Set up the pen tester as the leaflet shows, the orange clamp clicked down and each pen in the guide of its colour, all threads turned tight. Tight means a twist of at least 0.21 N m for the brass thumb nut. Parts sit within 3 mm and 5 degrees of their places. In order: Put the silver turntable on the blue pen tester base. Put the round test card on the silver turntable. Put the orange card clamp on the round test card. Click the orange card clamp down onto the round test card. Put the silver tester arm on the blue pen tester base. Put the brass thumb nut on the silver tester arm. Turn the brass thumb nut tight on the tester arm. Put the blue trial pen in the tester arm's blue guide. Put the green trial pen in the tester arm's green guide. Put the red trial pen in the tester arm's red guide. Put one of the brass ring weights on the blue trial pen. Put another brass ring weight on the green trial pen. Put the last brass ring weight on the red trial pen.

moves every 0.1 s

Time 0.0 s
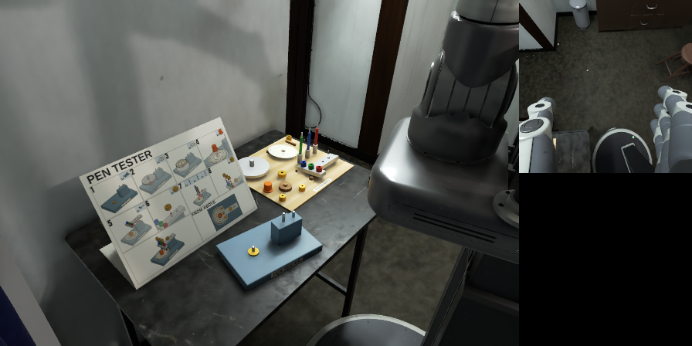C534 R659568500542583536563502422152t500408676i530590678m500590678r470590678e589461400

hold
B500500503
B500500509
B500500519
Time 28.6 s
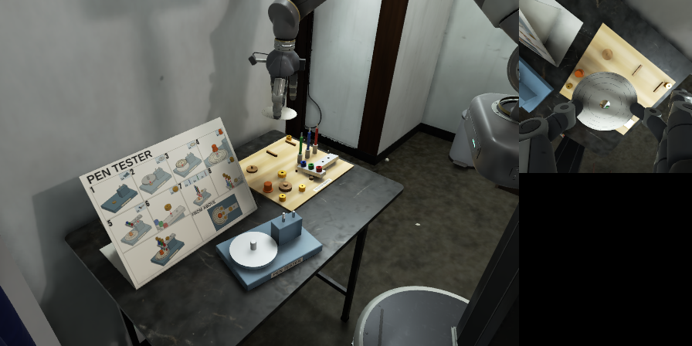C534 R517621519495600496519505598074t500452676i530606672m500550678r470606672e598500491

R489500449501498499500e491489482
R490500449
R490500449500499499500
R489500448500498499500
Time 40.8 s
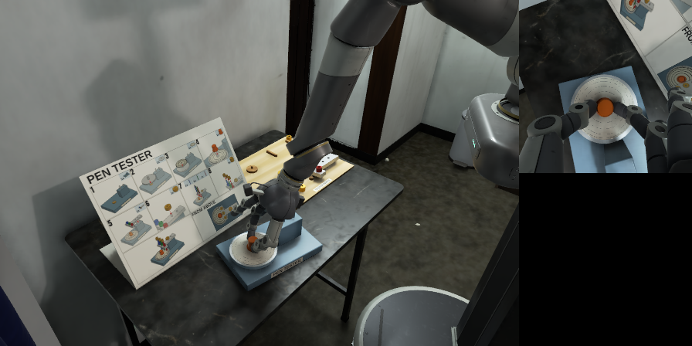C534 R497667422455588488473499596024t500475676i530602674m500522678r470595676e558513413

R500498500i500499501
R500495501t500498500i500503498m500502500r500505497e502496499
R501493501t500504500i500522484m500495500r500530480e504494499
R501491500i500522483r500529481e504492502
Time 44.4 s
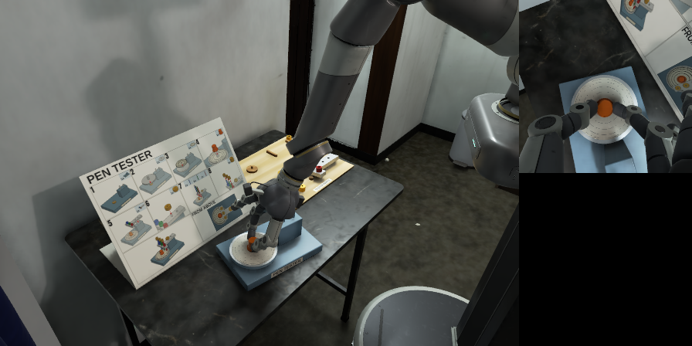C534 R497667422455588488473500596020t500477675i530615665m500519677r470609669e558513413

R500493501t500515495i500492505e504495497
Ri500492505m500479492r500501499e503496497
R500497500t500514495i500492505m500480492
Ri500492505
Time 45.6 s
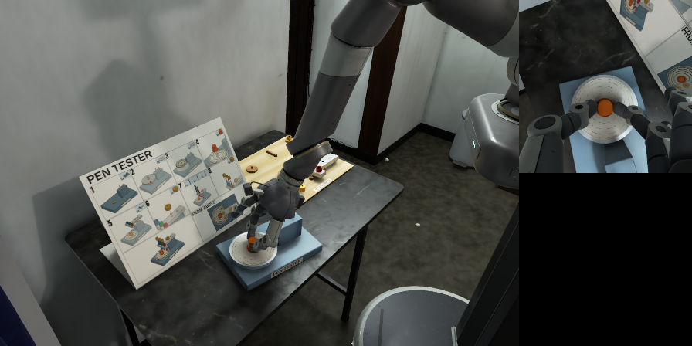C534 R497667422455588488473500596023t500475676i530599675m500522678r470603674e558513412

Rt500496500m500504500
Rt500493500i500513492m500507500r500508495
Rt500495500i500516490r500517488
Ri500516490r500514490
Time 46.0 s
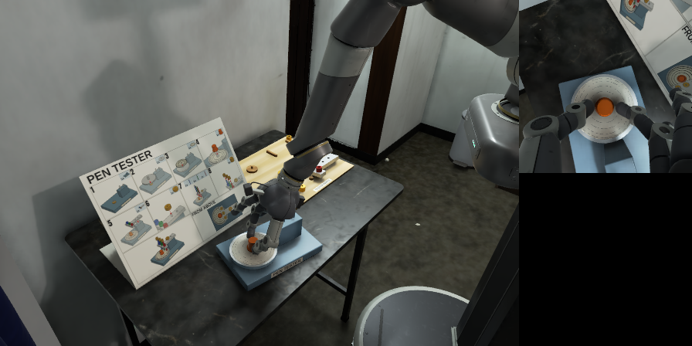C534 R497667423455588488474500596035t500469676i530608670m500528678r470608670e558513412

R500498500i500515489
R500487501500501500500i500511491r500512490
R501477506500502499500t500495500i500508493m500505500
R505477521501506496500t500487500m500513500
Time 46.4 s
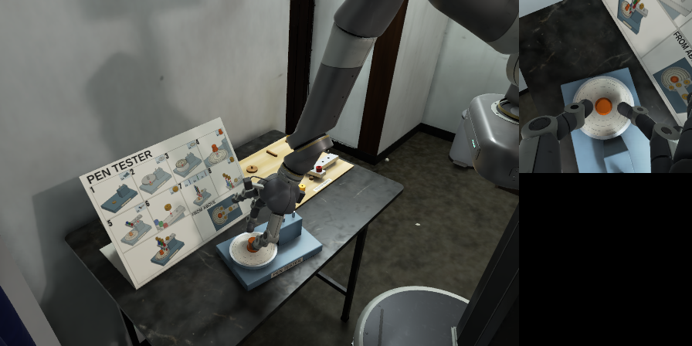C534 R497662424455589489475500597039t500468676i530622659m500530678r470620661e560508415

R508483536501510494500t500479500m500521500e509481532
R509490542501512492500t500474500i500501499m500526500
R509494539501513491500t500471500m500528500
R507496532501512493500t500474500m500528500
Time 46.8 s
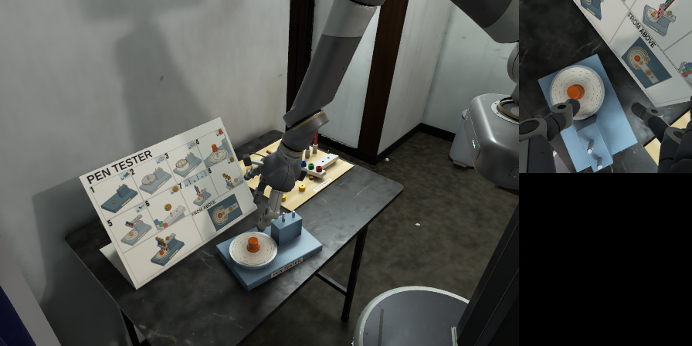C534 R502657440464593498493500600090t500443676i530624657m500557678r470624657e564501433

R504497526501510494500t500471500m500527500
R504499521500509494500t500473500m500521501
R505499524499510494500m500516500
R507499529499512493500
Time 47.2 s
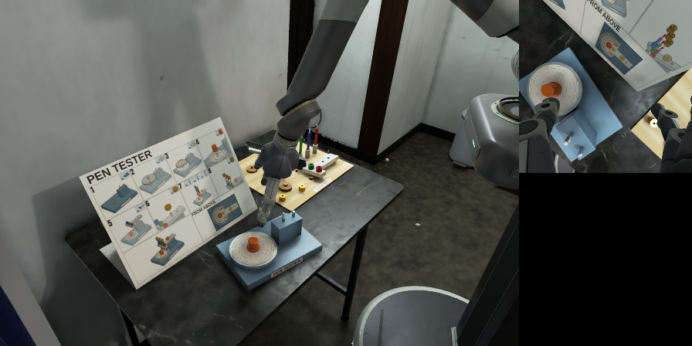C534 R504656452473596503509499600152t500412677i530624657m500587679r470624657e568502455

R508498531499514492500t500496499
R509499532498515491500
R510499532497515491500
R511499532497515491500
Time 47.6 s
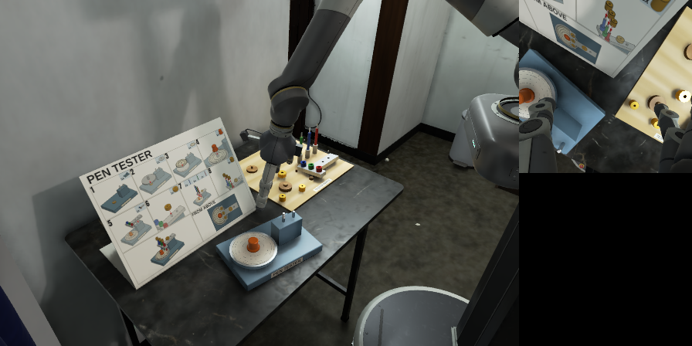C534 R508655466486599505531499595152t500408676i530624657m500590678r470624657e573505470

R512500532497515491500
R513500532497515492500
R515500533496515492500
R518500535496515492500e512510524
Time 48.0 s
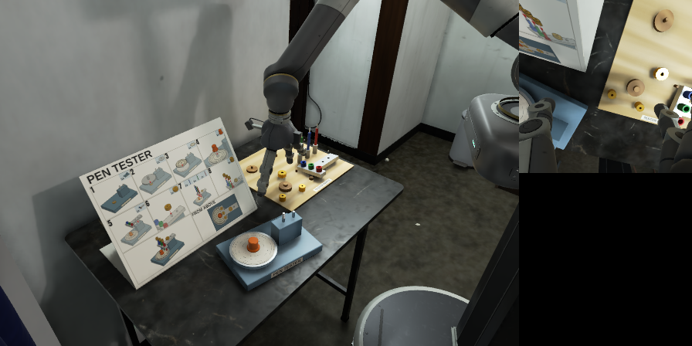C534 R515655481500600501552499585152t500408676i530624657m500590678r470624657e577509480

R521500537496514493500
R525501538495514493500
R529501539495513494500
R532502539497510496500e521504523
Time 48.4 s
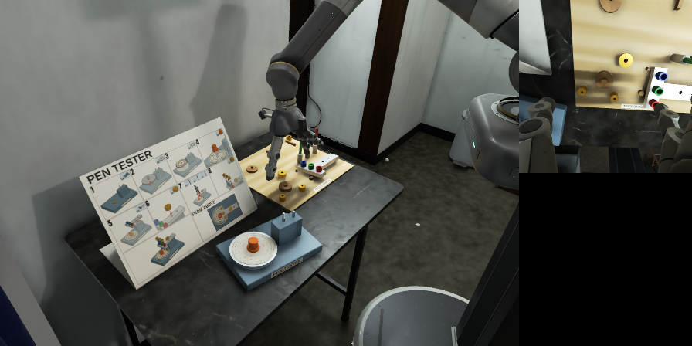C534 R526655497510599493570498572152t500408676i530624657m500590678r470624657e584513490

R535502538498506497500
R536502537
R536503537
R536504536
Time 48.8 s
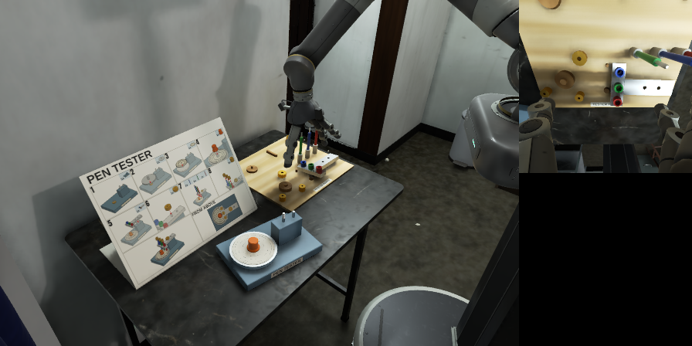C534 R542656514512599490573498568152t500408676i530624657m500590678r470624657e594513498

R535506534e524503517
R532510531
R524515523
R511520511
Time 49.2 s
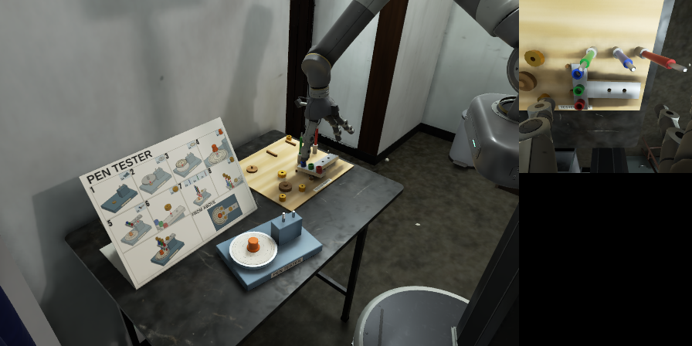C534 R556661527512599490573498568152t500408676i530624657m500590678r470624657e603516505

R502518502
R499509499
hold
hold
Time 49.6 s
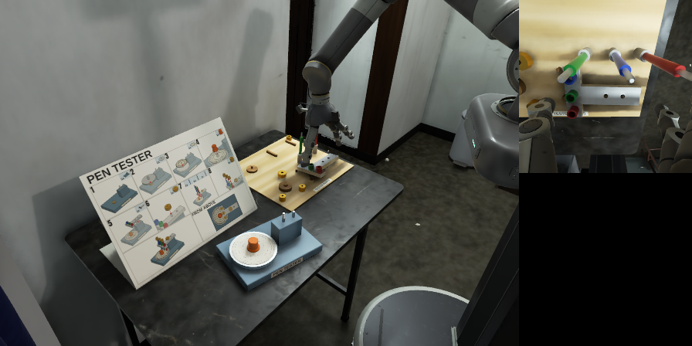C534 R556666528512599490573498568152t500408676i530624657m500590678r470624657e601519506

hold
R500511499499499501500
R500521498
R500523498499499501500
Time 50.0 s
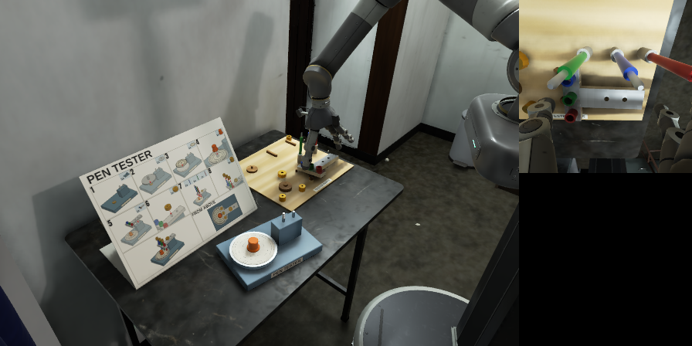C534 R557670527511599489573499569152t500408676i530624657m500590678r470624657e601522508

R499519498t500504500m500496500
R500511499t500505500m500495500
R500504500t500505500
Rt500504499m500497499
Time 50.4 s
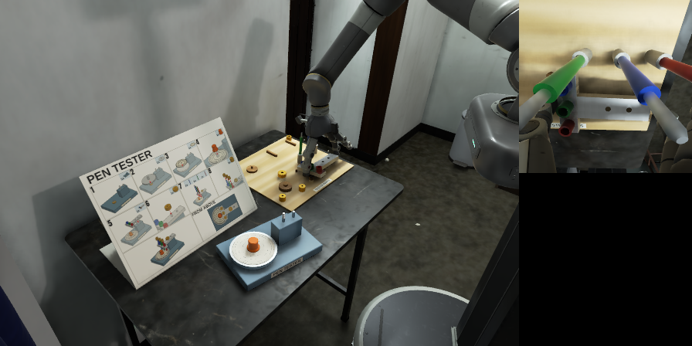C534 R556676527511599489572500569150t500412676i530624657m500585679r470624657e599527509

R500501499t500504500m500497500
Rt500504500m500496500
Rt500504500m500496500
Rt500498500m500499500
Rt500508503i500497503m500486504r500499501
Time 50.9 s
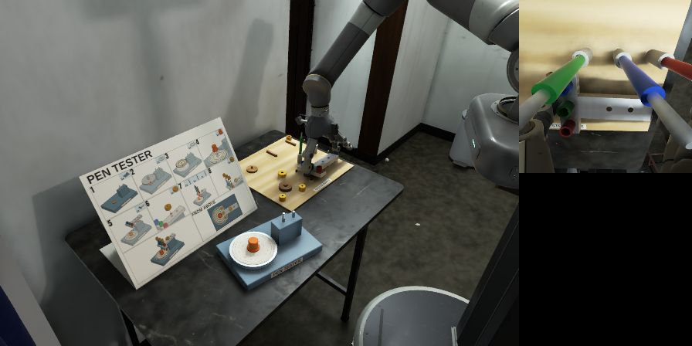C534 R556676527511599489572500569143t500416676i530624657m500582678r470624657e599527509

Rt500518505i500494505m500470505r500495504
Rt500528505i500493506m500457504r500491507
Ri500492506r500492507
Rt500528504i500492506m500458502r500492506
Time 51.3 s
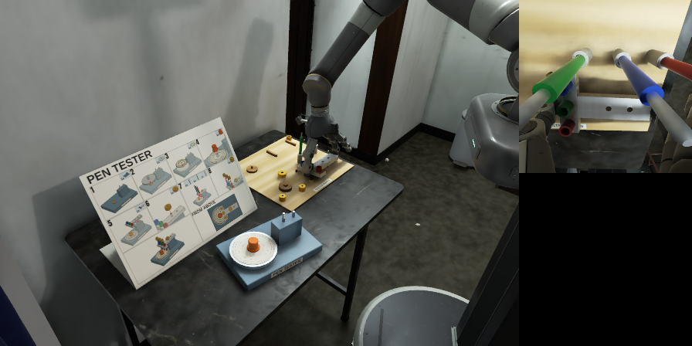C534 R556676527511599489572500569139t500417677i530618663m500579679r470617663e599527509

Rt500527504i500492506r500492506
R500498500i500492505r500492505
R500495500i500492505r500492505
R500487500i500492505r500492505e505491499
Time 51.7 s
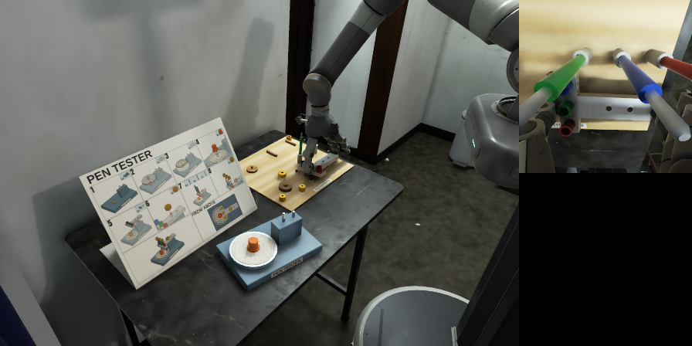C534 R556675527511599489572500569138t500418677i530608669m500579679r470608670e599526509

R500477499i500492505r500492505e508483497
R497464494501501500500i500492504e508472491
R494457486501502501500i500493504e507465486
R490459475
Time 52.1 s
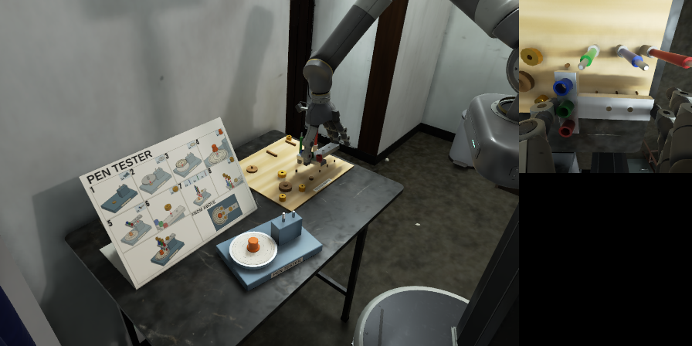C534 R555661524510599490573499568138t500418677i530599674m500579679r470600674e603514505

R486466467501502501500i500496502
R482476461501503501500
R480483457501502501500
R480488455501502501500e488486480
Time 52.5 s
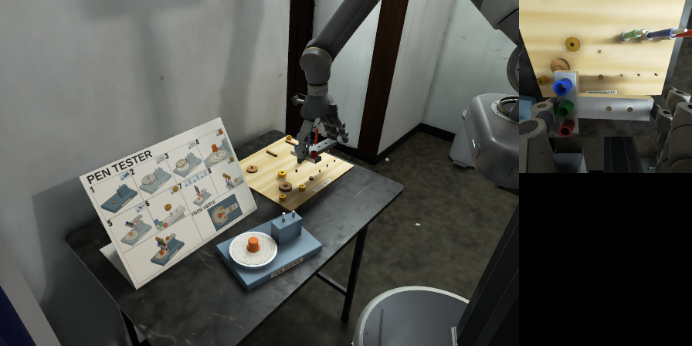C534 R547650507508599492575499566138t500417677i530595676m500579679r470600675e599502494

R480491454501503502500
R481493454501503502500
R480494453501503502500
R480495453501503502500
